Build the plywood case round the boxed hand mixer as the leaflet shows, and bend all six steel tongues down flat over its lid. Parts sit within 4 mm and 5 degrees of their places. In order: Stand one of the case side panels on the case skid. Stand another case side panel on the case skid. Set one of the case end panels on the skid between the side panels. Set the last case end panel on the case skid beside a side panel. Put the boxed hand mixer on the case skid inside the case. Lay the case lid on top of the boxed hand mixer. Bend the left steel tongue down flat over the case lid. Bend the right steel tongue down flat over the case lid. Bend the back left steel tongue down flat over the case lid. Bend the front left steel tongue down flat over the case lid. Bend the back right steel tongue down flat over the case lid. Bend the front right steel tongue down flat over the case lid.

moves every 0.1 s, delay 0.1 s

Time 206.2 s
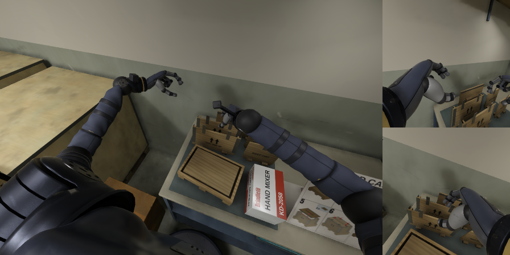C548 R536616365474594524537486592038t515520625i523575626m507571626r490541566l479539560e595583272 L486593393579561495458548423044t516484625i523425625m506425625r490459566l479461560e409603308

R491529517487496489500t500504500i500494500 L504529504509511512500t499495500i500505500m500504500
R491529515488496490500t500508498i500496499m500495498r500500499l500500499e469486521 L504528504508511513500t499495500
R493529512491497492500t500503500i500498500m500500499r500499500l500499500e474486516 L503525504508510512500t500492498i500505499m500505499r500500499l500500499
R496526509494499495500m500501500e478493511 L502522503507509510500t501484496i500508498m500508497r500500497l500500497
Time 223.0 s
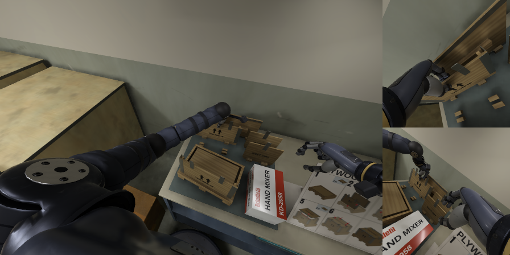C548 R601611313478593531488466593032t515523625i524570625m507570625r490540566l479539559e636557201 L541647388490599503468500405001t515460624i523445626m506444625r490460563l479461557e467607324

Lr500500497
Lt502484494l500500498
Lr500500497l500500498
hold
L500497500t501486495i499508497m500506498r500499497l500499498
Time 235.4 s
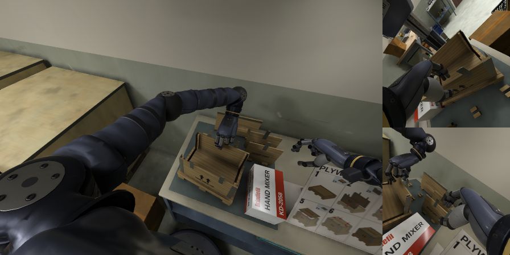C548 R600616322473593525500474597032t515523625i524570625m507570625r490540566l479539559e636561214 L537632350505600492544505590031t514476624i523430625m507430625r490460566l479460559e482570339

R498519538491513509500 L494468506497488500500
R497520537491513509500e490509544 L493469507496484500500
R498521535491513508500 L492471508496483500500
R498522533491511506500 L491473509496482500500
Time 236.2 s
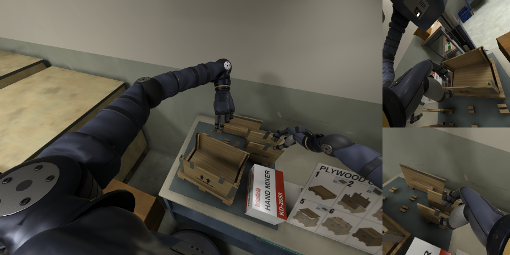C548 R598634348459590513532500595032t515523625i524570625m507570625r490540566l479539559e627570242 L530609358510598485499515599032t514477624i523430625m507430625r490460566l479460559e465564344

R501506500 L479499521496483500500
L478499523496483500500
R500500500 L478500523496482500500
L478500523496482500500
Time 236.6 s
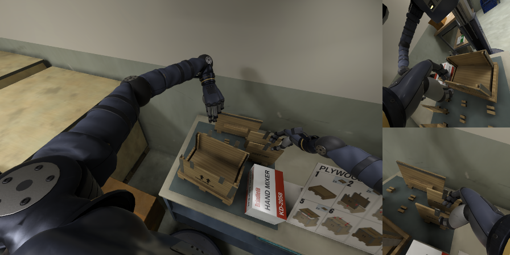C548 R598637348460591514532500595032t515523625i524570625m507570625r490540566l479539559e626571243 L521608367514597483473521594032t514477624i523430625m507430625r490460566l479460559e456564345

L477501522496482500500
L478501522497482500500
L478500522497483500500
L478500523496483500500
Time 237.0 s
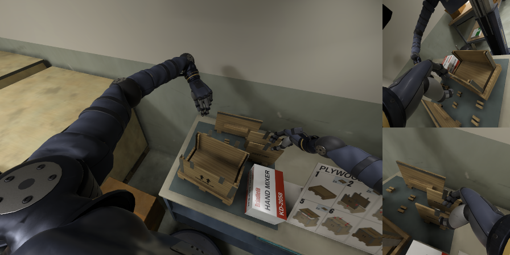C548 R598637348460591514532500595032t515523625i524570625m507570625r490540566l479539559e626571243 L511609377519596482449526582032t514477624i523430625m507430625r490460566l479460559e448565344

L478500522496483500500
L479500521497483500500e486497499
L481500519497484500500
L484500516498487500500
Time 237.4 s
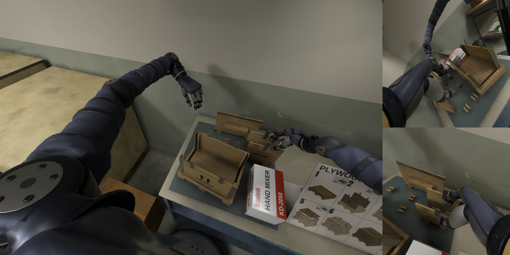C548 R598637348460591514532500595032t515523625i524570625m507570625r490540566l479539559e626571243 L502609386524595482430530565032t514477624i523430625m507430625r490460566l479460559e443564344

L489501511498491500500
L494500507499494500500
L498499503
L499499501
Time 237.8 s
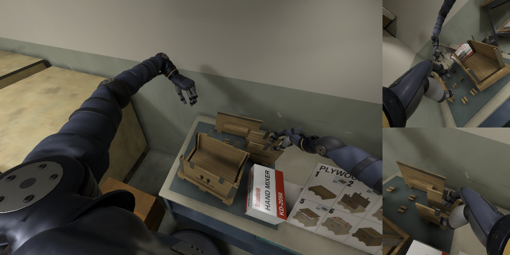C548 R598637348460591514532500595032t515523625i524570625m507570625r490540566l479539559e626571243 L498609391526595482423532555032t514477624i523430625m507430625r490460566l479460559e442565343

hold
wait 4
R501500500
hold
hold
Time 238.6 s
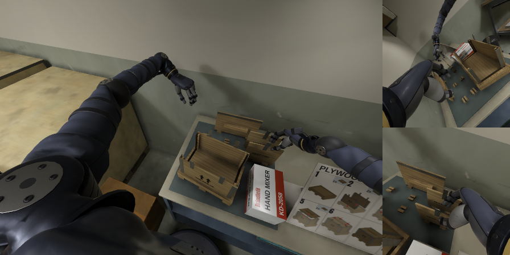C548 R598637348460591514532500595032t515523625i524570625m507570625r490540566l479539559e626571243 L498609391526595483423532555032t514477624i523430625m507430625r490460566l479460559e442565343

hold
R499502500t500501500i500499500m500499500
R497506500t500505500i500497500m500496500
R495511501i500496500m500495500
R493515502500501500500t500506500i500496500m500495500
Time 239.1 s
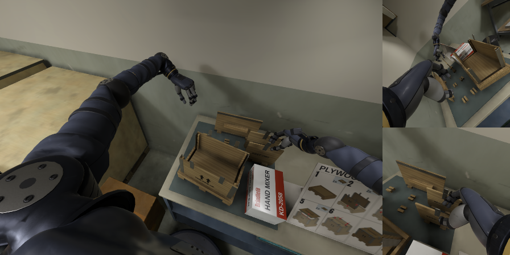C548 R597639348460591514532500595028t515526625i524569625m507568625r490540566l479539559e626572244 L498609391526595483423532555032t514477624i523430625m507430625r490460566l479460559e442565343

R493517503i500496500
R493517503t500503499i500499500
R494513502t500509497i500497499m500496498r500500498l500500499
R497508501t499500500i500498500m500499500r500500501l501500500e498500503
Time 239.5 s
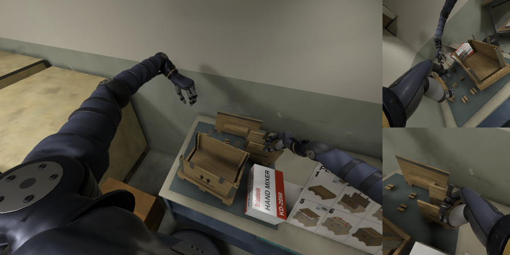C548 R594646349460591514533500594019t515531624i524565625m507564625r490540566l479539559e623576246 L498609391526595483423532555032t514477624i523430625m507430625r490460566l479460559e442565343

R498503500t500498501r500500501e499498503
Ri500500501l500500501
hold
Rt500504500i500497500m500496500
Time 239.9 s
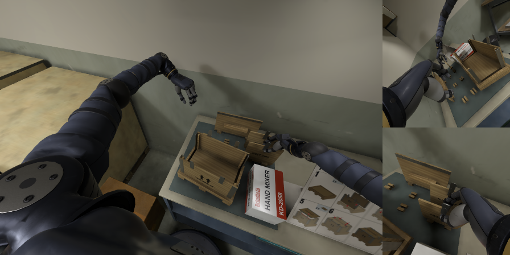C548 R594647350460591514533500594017t515531625i524563626m507563625r490540566l479539560e623576247 L498609391526595483423532555032t514477624i523430625m507430625r490460566l479460559e442565344

Rt500506500i500494500m500495500
Rt500506500m500495500
Rt500505500i500494500m500495500
Rt500500499i500494500m500495500
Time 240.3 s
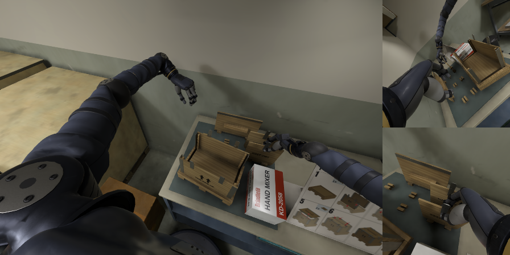C548 R594647350460591514533500594007t515536625i524557626m507557625r490540566l478539560e623576247 L498609391526595483423532555032t514477624i523430625m507430625r490460566l479460559e442565344

Ri500494500m500495500
Rt500505499i500498499m500499499
Rt501513497i499497498m499498498r500500498l500500498
Rt502520494i498495497m499495497r500500497l501500497
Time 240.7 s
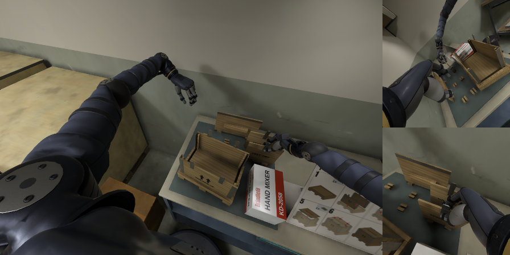C548 R594647350460591514533500594004t515535625i524554626m507555625r490540565l478539559e623576247 L498609391526595483423532555032t514477624i523430625m507430625r490460566l479460559e442565343

Rt502521493i498492497m499493497
Rt502516495i498492497m500494497r500500497l501501497
Rt502516494m500492496r500500497
Rt502517494i498490496l501501498
Rm499492496r500500497l500500498
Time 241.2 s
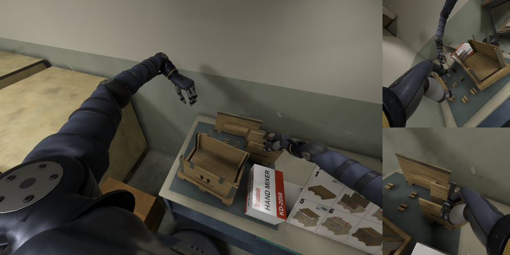C548 R594647350460591514533500594002t515538624i524555626m507555625r490540561l479540555e623576247 L498609391526595483423532555032t514477624i523430625m507430625r490460566l479460559e442565343

R500501500l500500498
hold
R500498500t501515495i498492497m499493497r500501498l500501498 L500500500499498500500
R500493500t501514495m499494497 L500500500499496500500
R500484500t501512496i498494498m500495498r500501498 L500500500499492500500
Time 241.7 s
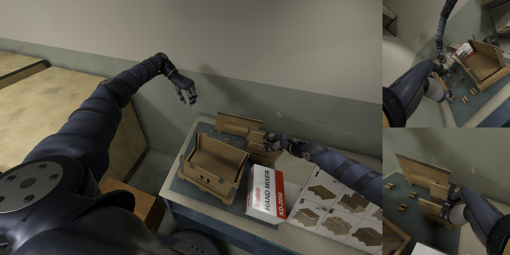C548 R594647349460591514533500594003t515538625i524555626m506555625r490541558l479540552e623575246 L498609391527595482422532553032t514477624i523430625m507430625r490460566l479460559e441565343

R499475500t501509497i499495498m500496498r499501499l500501499 L499500500498489500500
R497465498 L499500499497486500500
R496458497t501510497i499494498m499495498r500501499 L499500499496484500500
R495452496t501512496r500502499e509476493 L499499499496483500500
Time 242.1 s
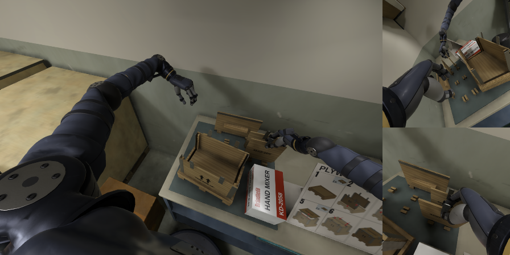C548 R593635349460591514533500594003t515537625i524555625m506556625r490542557l478542551e626570244 L498609391529594484413533538032t514477624i523430625m507430625r490460566l479460559e431567340

R494449495t502513496i498494498m500494497e508473495 L499499499497483500500
R492450494499498500500m500494497 L499500499497483499500
R491454493499495501500t502512496 L499500499496483499500e475498488
R488464492500491501500 L500500499496483500500
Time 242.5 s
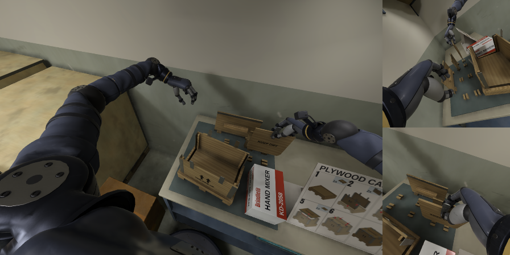C548 R590613347460591513531500595003t515537625i524555626m507556625r490543556l478542551e629559241 L498608391533593487407535513032t514477624i523430625m507430625r490460566l479460559e420567336

R486473491500488501500 L500500500497483500500
R484480489499484501500 L500500499497483500500
R483484488499482501500 L499499499497483500500
R483487488500481502500 L499500499497485500500
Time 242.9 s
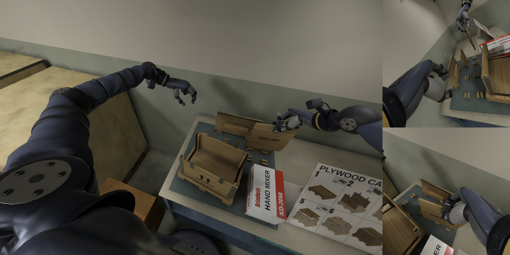C548 R584602342457590504512501599003t515537625i523555626m507556625r490543556l478542551e630556240 L498608391536593491407534487032t514477624i523430625m507430625r490460566l479460559e411565331

R482487488500481502500 L500500500497487499500
R482487489499481501500 L500500500498491500500
R482487489499481501500 L500500500499494500500
R482487488499481502500
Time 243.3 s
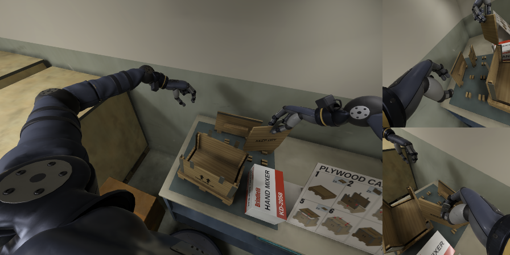C548 R576597337456590491484502599003t515537625i523555626m507556625r490543556l478542551e629557242 L498608391537593493411534470032t514477624i523430625m507430625r490460566l479460559e407564329

R482488488499481502500e496500508
R482490489500481501500e495500510
R483491489500481501500e494500512
R483495489499481502500
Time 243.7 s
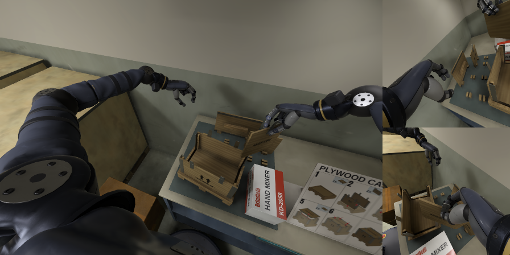C548 R568592331459589479456501590003t515537625i523555626m507555625r490543556l478542551e627558247 L498609391538592494411534469032t514477624i523430625m507430625r490460566l479460559e407564329

R484498490499481502500
R484501490499481501500
R484502490499481501500
R484503490500482501500
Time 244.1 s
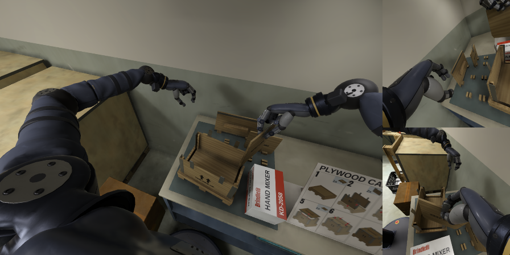C548 R561591326465588467433501574003t515537625i523555626m507555625r490543556l478542551e623560253 L498608391538592494411534469032t514477624i523430625m507430625r490460566l479460559e407564329

R484505489500483501500
R484508490499485501500
R486510491499487501500e492503510
R490509493499491501500
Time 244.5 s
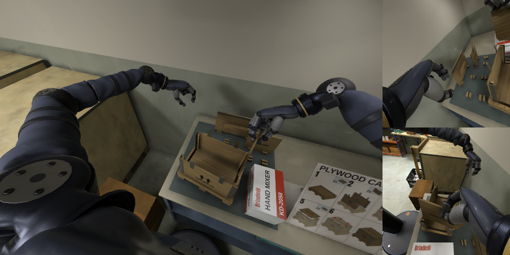C548 R555594321473587458417500555003t515537625i523555626m507555625r490543556l478542551e619562258 L498608391538592494411534469032t514477624i523430625m507430625r490460566l479460559e407564329

R494506495500496500500
R497503497500499500500
R499501499
hold
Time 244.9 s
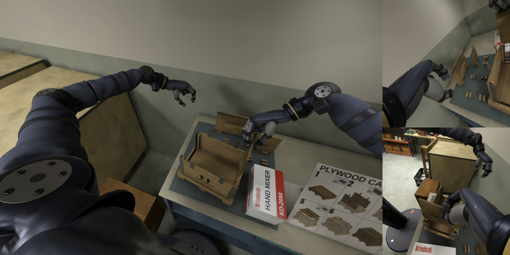C548 R552597320475587457413500550003t515537625i523555626m507555625r490543556l478542551e618563259 L498608391538592494411534469032t514477624i523430625m507430625r490460566l479460559e407564329

hold
hold
hold
R500502499
R501506500
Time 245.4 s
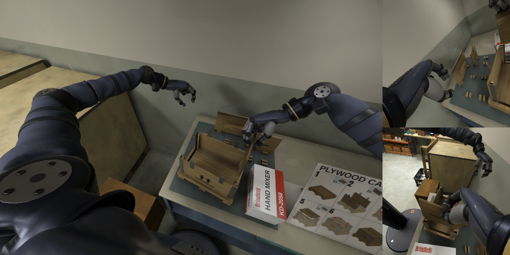C548 R552597320475587457414500550003t515537625i523555626m507555625r490543556l478542551e618563259 L498608391538592494411534469032t514477624i523430625m507430625r490460566l479460559e407564329

R502509500500500501500
R502509500
R505506498500502501500
R508503496500503501500
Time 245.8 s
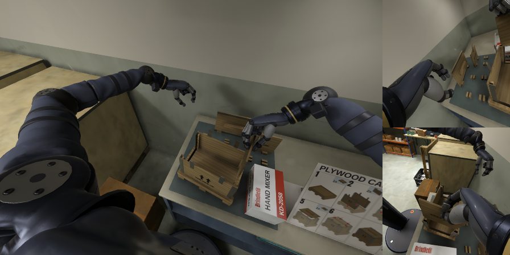C548 R553600320474586457414499550003t515537625i523555626m507555625r490543556l478542551e619566257 L498608391538592494411534469032t514477624i523430625m507430625r490460566l479460559e407564329

R509501495500503501500
R508500495500503500500
R506501499500505500500
R503502504500506500500
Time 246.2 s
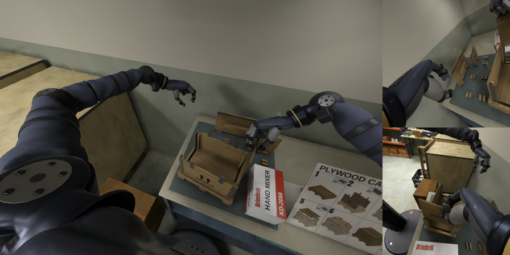C548 R557601318471586458416498555003t515537625i523555626m507556625r490543556l478542551e621566254 L498608391538592494411534469032t514477624i523430625m507430625r490460566l479460559e407564329

R500503506501505499500
R498503504502504499500
R498503501503500498500
R499502498502496498500
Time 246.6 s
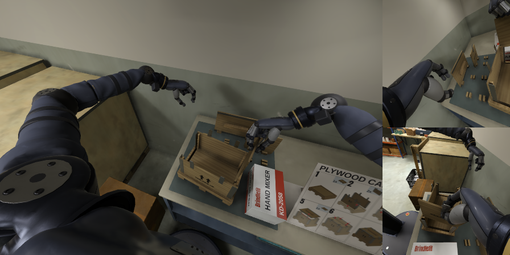C548 R557603320469587462420498560003t515537625i523555626m507556625r490543556l478542551e622567253 L498608391538592494411534469032t514477624i523430625m507430625r490460566l479460559e407564329

R500500497501493499500
R503500498501491500500
R503500499500491500500
R503500498500491500500
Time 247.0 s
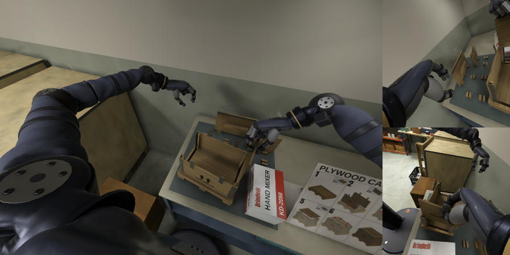C548 R557603319474588461414498551003t515537625i523555626m507556625r490543556l478542551e620567255 L498608391538592494411534469032t514477624i523430625m507430625r490460566l479460559e407564329

R502501497500493500500
R500503496501496499500
R498506495502499499500
R496507495502501499500e504500494
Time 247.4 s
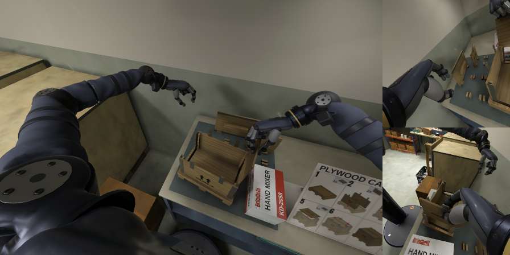C548 R558604318478589459410498544003t515537625i523555626m506555625r490543556l478542551e619568256 L498608391538592494411534469032t514477624i523430625m507430625r490460566l479460559e407564329

R496506496502502499500e504500494
R497504497501502499500e503501495
Rt500512496m499495498e502500497
hold
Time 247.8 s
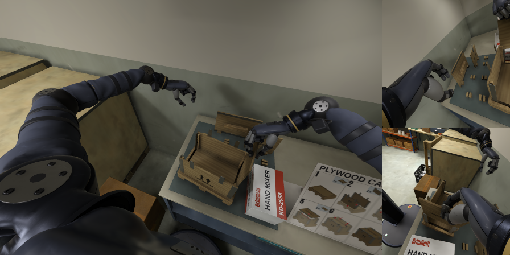C548 R556607316479590462411498546003t515537625i523555626m506555625r490543556l478542551e621568254 L498608391538592494411534469032t514477624i523430625m507430625r490460566l479460559e407564329

hold
hold
R499502499500500499500
R498505500
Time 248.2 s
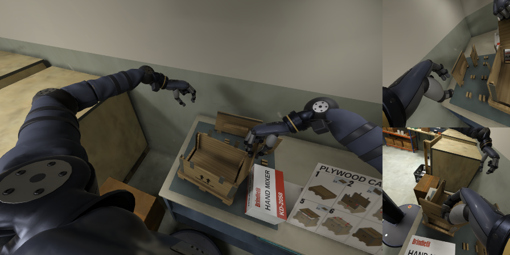C548 R556607316479590462411499546003t515537625i523555626m506555625r490543556l478542551e621567254 L498608391538592494411534469032t514477624i523430625m507430625r490460566l479460559e407564329

R497510500500500497500
R497515500499500496500
R497520500499500497500
R498525500
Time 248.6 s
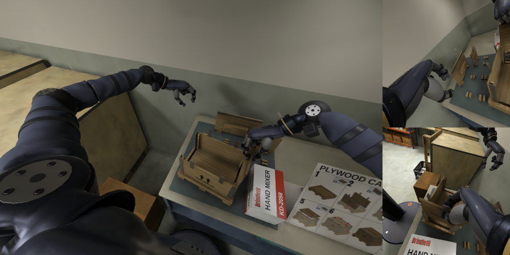C548 R555613317483590461411503546003t515537625i523555626m506555625r490543556l478542551e619569255 L498608391538592494411534469032t514477624i523430625m507430625r490460566l479460559e407564329

R499530500500500499500
R500533500
R500533499e496512499
R500530499
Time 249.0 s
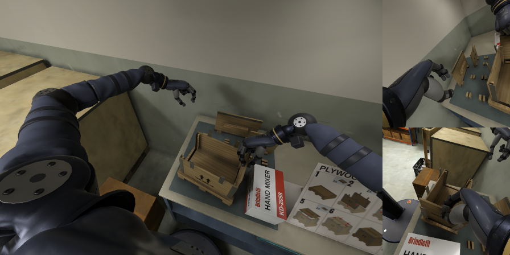C548 R555627316483590461411504546003t515537625i523555626m506555625r490543556l478542551e617576255 L498608391538592494411534469032t514477624i523430625m507430625r490460566l479460559e407564329

R500524500
R500520500
R501515500
R500512499
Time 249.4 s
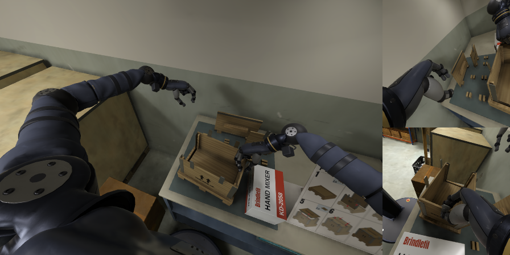C548 R555637317483590461411504546003t515537625i523555626m506555625r490543556l478542551e615580255 L498609391538592494411534469032t514477624i523430625m507430625r490460566l479460559e407564329

R500508499
R501505500
R501503500
hold
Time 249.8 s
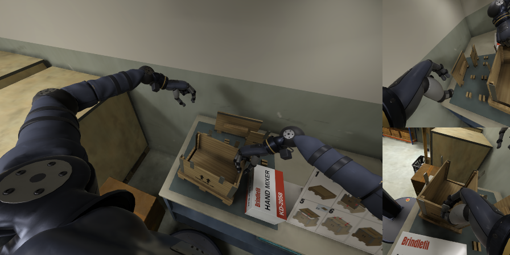C548 R555638317483591461411504546003t515537625i523555626m506555625r490543556l478542551e615581256 L498608391538592494411534469032t514477624i523430625m507430625r490460566l479460559e408564329

hold
Rt500509497i499495498m500496498
Rt500503499i500498499m500499499
Rt500499500i500501500m500501500 L500500500
Rt500498500i500502500m500502500
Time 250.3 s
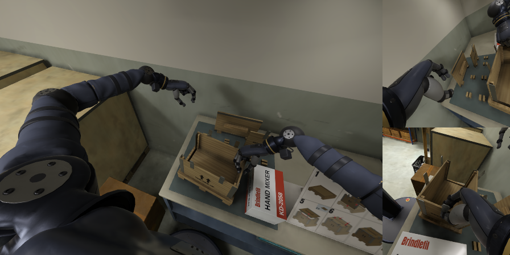C548 R555639317484591461411504546005t515536625i524556626m506556625r490543556l478542551e615581255 L498609391538592494411534469032t514477624i523430625m507430625r490460566l479460559e408564329

Rt500497500i500503500m500503500
Rt500496500i500504500m500504500
Rt500496500i500505500m500505500r500498504l501498502
Rr500499503l501497503
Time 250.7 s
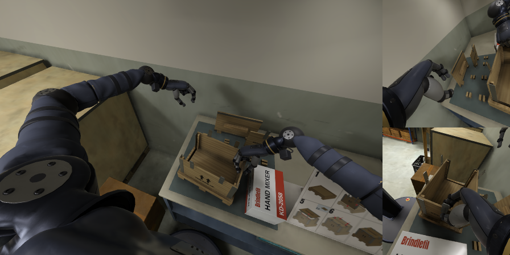C548 R555639317484591461411504546013t515532625i524561626m506561625r490543556l478541551e615581255 L498609391538592494411534469032t514477624i523430625m507430625r490460566l479460559e407564329

Rr500498507l500499504
R500501500l500499503
Rr500499505
Rr500500505l500500502
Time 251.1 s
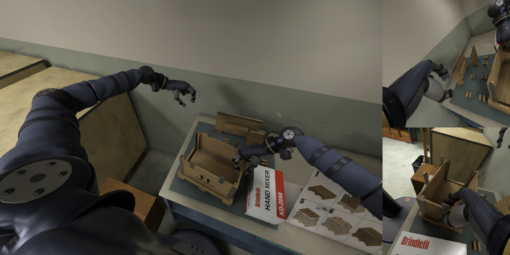C548 R555639317484591461411504546017t515531625i524563626m506563625r490541562l478539556e615581255 L498608391538592494411534469032t514477624i523430625m507430625r490460566l479460559e407564329

Rr500500506l501500502
Rr500500506
Rr500500507l500500502
R500503499t500496500i500504500m500504500l500500502 L501501500
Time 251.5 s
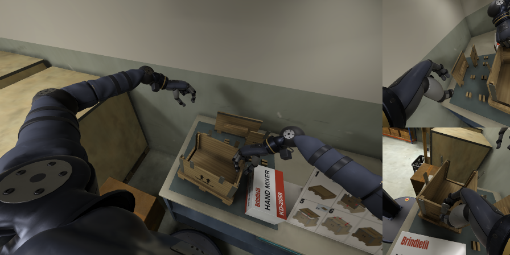C548 R555638317484591462411504546017t515531625i524563626m506563625r490540565l479539558e615581255 L498608391538592494411534469032t514477624i523430625m507430625r490460566l479460559e407564329

R500501499t500492500i500508500m500508500 L506502499499498500500
R500497499t500497500i500503500m500503501r499501505 L514503498498497500500
R500487499t500495500i500505500m500505501r499501503 L526505495496494500500e509497507
R500476499m500503500r499500502 L537508492494491500500e514496510
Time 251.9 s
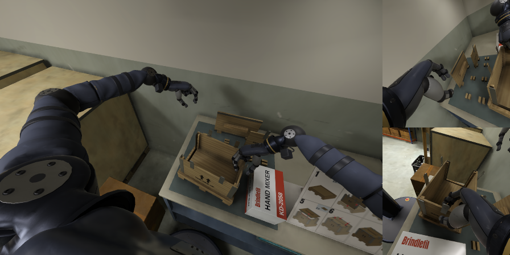C548 R555636316484591461411504546028t515526625i524568626m506568626r490540571l479539560e616580255 L504610389538592492413533463032t514477624i523430625m507430625r490460566l479460559e409564330

R502465499500501500500t500489500i500511500m500511500r500500497 L546510489494489500500e521496514
R505459497501502500500t500498500i500502500m500502500r500500496 L551511488493487500500
R511457495504505500500t500492500i500508500m500508500r501500496e517477487 L553511487493487500500
R517460492505507499500t500486500i500513500m500513500 L553511487493487500500
